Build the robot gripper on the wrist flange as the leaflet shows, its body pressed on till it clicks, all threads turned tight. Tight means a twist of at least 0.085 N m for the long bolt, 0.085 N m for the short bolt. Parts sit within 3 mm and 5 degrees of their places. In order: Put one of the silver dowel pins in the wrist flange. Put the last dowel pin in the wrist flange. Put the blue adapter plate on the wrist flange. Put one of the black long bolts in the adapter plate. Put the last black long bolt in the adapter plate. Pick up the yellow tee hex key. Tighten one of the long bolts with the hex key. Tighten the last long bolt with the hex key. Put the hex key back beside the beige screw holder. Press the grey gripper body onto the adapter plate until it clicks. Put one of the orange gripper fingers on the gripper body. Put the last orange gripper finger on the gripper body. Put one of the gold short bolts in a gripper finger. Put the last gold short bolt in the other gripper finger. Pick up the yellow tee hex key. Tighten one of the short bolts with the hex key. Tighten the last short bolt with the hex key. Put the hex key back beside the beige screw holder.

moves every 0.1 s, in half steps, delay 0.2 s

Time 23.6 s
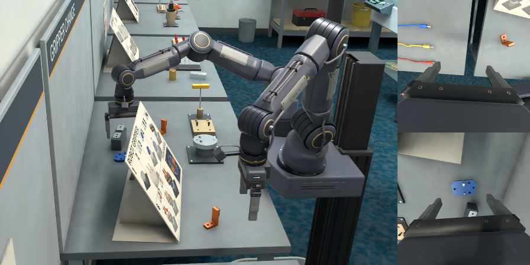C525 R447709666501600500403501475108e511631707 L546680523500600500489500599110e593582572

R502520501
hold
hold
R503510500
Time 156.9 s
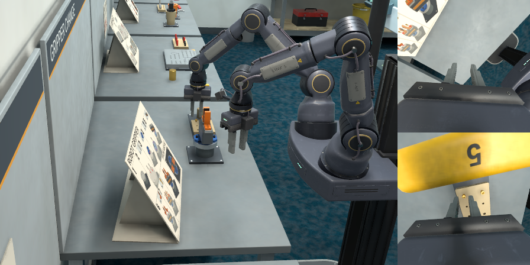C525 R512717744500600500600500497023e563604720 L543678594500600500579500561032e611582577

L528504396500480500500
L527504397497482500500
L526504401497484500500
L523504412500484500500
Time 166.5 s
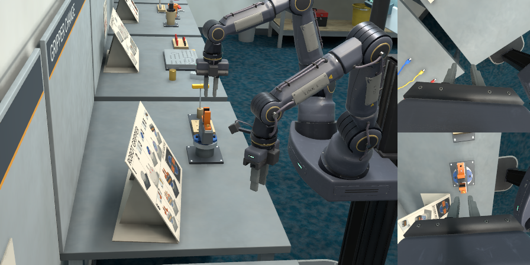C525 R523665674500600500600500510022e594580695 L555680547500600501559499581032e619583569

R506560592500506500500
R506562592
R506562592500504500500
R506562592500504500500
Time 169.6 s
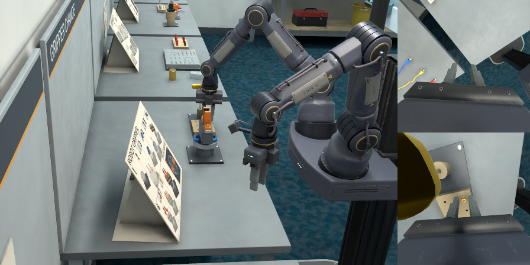C525 R525722746500600500600500497023e567601723 L555680548500600501559499581032e619583570

R502498501502500501478
hold
hold
hold
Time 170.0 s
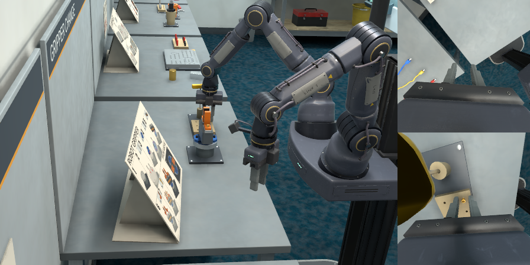C525 R525723746500600500600500497023e567601723 L555680548500600501559499581032e619583570

hold
hold
hold
hold
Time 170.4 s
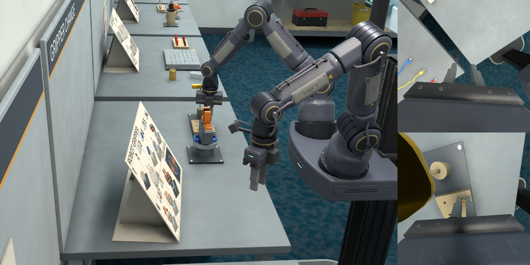C525 R525723746500600500600500497009e567601723 L555680548500600501559499581032e619583570

R501480498
R501458496
R501438474
R499430452500496500500
R496434428498494499500
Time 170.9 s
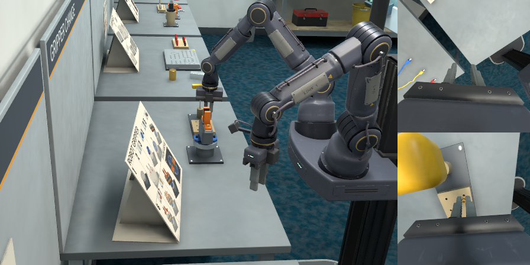C525 R525717745500600500600500497009e569599722 L555680548500600501559499581032e619583570

R494444414498494499500
R492448407500494500500
R492448407500494500500
R492448404500494500500
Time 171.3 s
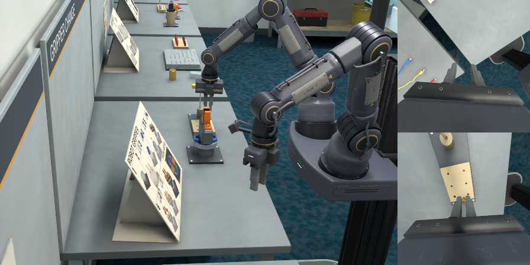C525 R523703729500600500600500501009e577590714 L555680548500600501559499581032e619583570

R491448406500492500500
R492448404498492499500
R494452408498494499500
R493460413500494500500
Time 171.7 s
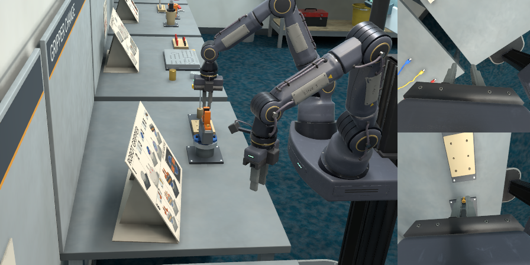C525 R522692708500600500600500507009e583585706 L555680548500600501559499581032e619583570

R494476424500494500500
R497500451
R500522482
R501520498
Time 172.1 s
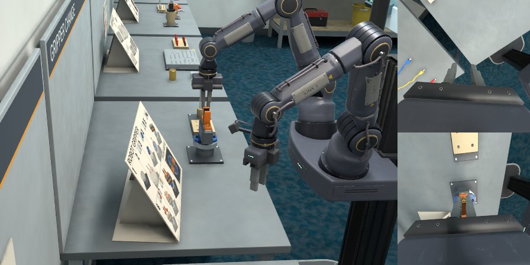C525 R520685690500600500599500511009e586584699 L555680548500600501559499581032e619583570

hold
hold
hold
R502500501
R502502501
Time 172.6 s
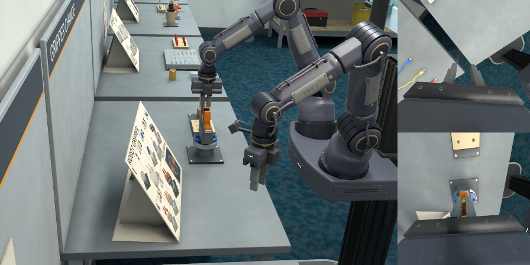C525 R520688689500600500599500511009e584585697 L555680548500600501559499581032e619583570

R503506503
R503508503
R502508501
R502508501
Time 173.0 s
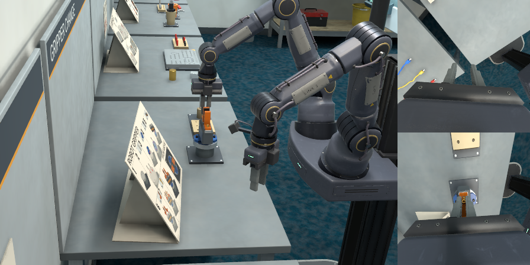C525 R520689689500600500599500511009e584585697 L555680548500600501559499581032e619583570

R502508501
R502508501
R502508501
R502506501
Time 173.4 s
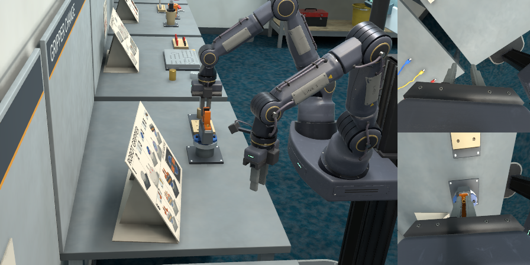C525 R520691689500600500599500511009e583586696 L555680548500600501559499581032e619583570

R502504501
hold
hold
R502498501 L502498501
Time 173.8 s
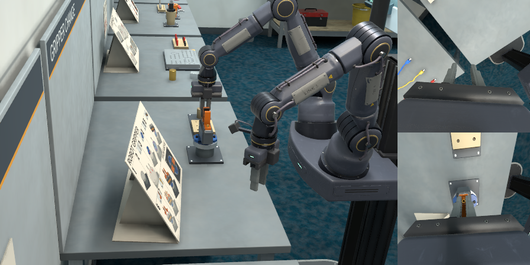C525 R520692689500600500599500511009e582586696 L555680548500600501559499581032e619583569

R502498501500500500511
hold
hold
hold
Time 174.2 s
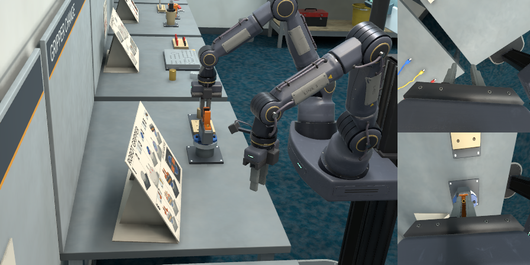C525 R520692689500600500599500511009e582586696 L555680548500600501559499581032e619583569

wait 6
R503500503
hold
hold
hold
R503480503
R502462510499496502520
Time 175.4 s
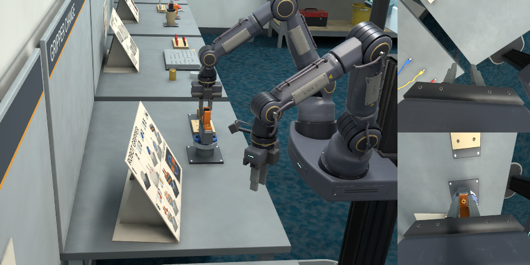C525 R520692689500600500599500511020e582586696 L555680548500600501559499581032e619583570

R501454535499478502500
R501460564500462500500
R499474588500448500500
R497488600500442500500
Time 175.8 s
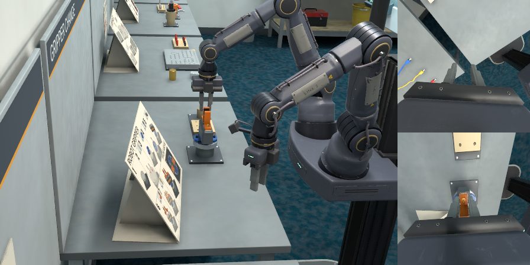C525 R520686692499600500598501518020e586584700 L555680548500600501559499581032e619583570

R497492602500438500500
R498494604501436498500
R499494607500436500500
R498494604500438500500
